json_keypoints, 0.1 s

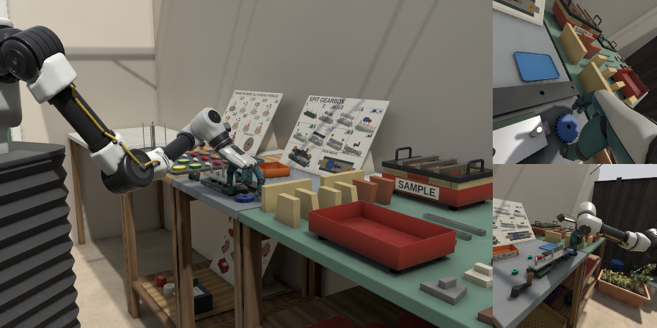R 456 -483 31, 0 0 -100, 6 -100 0, 66, tips 14 6 125, 23 88 126, 7 87 125, -10 40 66, -21 39 60. Base. Camera -783 -1009 386, 90 38 -20, 38 -92 -1
{"arm": {"points": [456.4, -483.8, 150.8, 454.0, -440.1, 31.0, 458.9, -526.3, 30.6], "thumb": [14.5, 6.3, 124.6], "index": [23.3, 87.9, 125.7], "middle": [6.6, 87.4, 125.4], "ring": [-9.7, 40.0, 65.8], "little": [-21.0, 38.7, 59.8]}, "base": [0.0, 0.0, 0.000]}

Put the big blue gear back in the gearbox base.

{"arm": {"points": [455.8, -484.1, 136.8, 453.8, -444.6, 17.0, 458.3, -522.6, 16.7], "thumb": [15.4, 10.3, 124.7], "index": [23.3, 83.8, 125.7], "middle": [6.6, 82.5, 125.4], "ring": [-9.7, 40.0, 65.7], "little": [-20.8, 38.6, 59.9]}, "base": [-0.2, 0.1, 0.000]}
